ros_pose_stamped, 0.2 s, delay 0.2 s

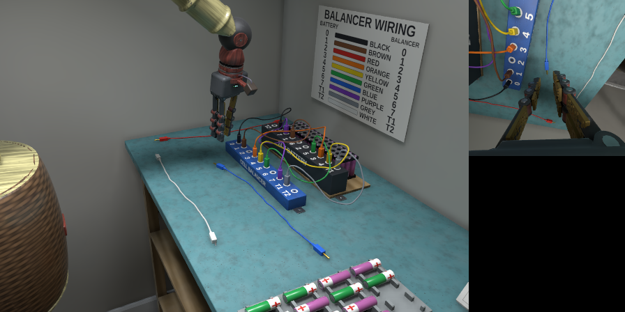R 655 76 127, -6 17 -98, -94 -34 0, 25. Base. Camera 239 -877 576, 38 80 -45, 90 -43 0
pose: {position: {x: 0.6547, y: 0.0763, z: 0.1266}, orientation: {x: -0.816, y: 0.571, z: 0.075, w: 0.054}}
gripper: {position: 0.0254}
base: {forward: 0.0000, left: 0.0000, turn_left: 0.000}

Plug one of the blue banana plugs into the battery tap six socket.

pose: {position: {x: 0.6576, y: 0.0724, z: 0.0423}, orientation: {x: -0.816, y: 0.571, z: 0.077, w: 0.052}}
